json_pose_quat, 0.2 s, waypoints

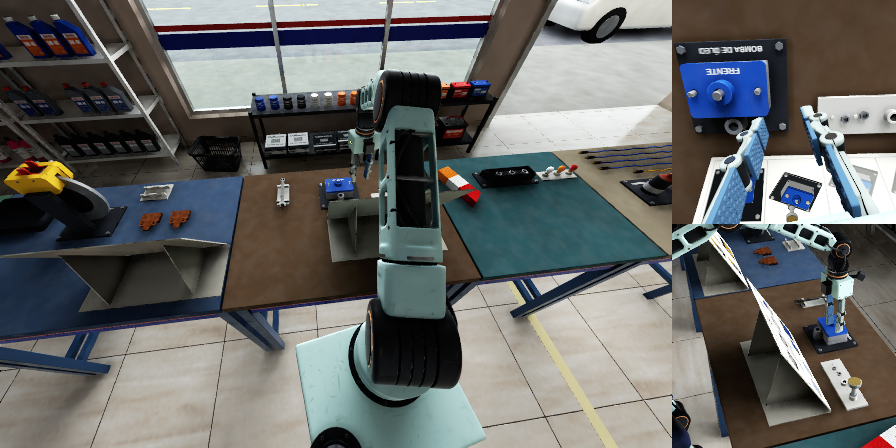R 644 -178 121, 0 1 -100, 6 -100 -1, 42. Camera -9 114 726, 58 -17 -79, -29 -96 0
{"arm": {"position": [0.644, -0.178, 0.121], "rotation": [0.004, -0.999, -0.031, 0.002], "gripper": 0.042}}

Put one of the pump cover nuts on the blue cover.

{"arm": {"position": [0.632, -0.199, 0.116], "rotation": [0.003, -0.975, -0.222, 0.003]}}
